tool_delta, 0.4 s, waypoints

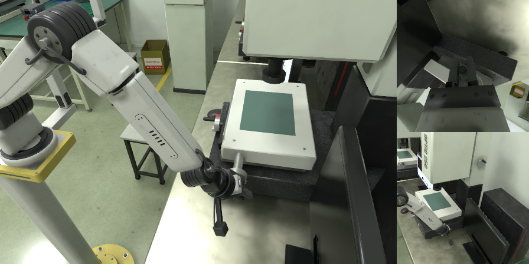R 93 567 392, 59 78 22, -81 56 18, 14. Camera 755, -3 66 75, 100 4 0

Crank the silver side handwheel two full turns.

R501523497500500500497
